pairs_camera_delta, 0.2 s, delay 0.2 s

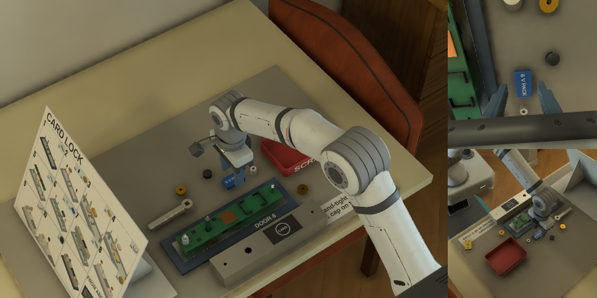R 20 57 1758, 3 62 78, -55 -65 53, 46. Camera 2261, -3 -61 -79

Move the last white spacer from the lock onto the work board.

position x=-38 y=+20 z=-80 rotation rx=+0.0 ry=+0.0 rz=-0.1 grip=-14
